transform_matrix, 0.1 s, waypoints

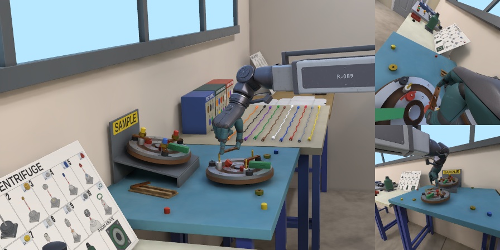R 589 -111 956, 2 -2 -100, 53 85 0, 32, tips 14 11 122, 15 82 123, 7 33 70, -8 29 64, -17 31 56. Base. Camera 273 1432 1369, 27 -94 -21, -96 -27 -4
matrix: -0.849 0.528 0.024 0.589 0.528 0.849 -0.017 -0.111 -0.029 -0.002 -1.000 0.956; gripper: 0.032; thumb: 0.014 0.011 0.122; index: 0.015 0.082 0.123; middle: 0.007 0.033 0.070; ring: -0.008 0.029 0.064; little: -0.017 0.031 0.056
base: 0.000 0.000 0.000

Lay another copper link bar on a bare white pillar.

matrix: -0.970 0.240 0.028 0.573 0.240 0.971 -0.009 -0.101 -0.029 -0.002 -1.000 0.957; gripper: 0.017; thumb: 0.014 0.023 0.120; index: 0.016 0.067 0.122; middle: 0.007 0.032 0.070; ring: -0.008 0.029 0.063; little: -0.016 0.031 0.057
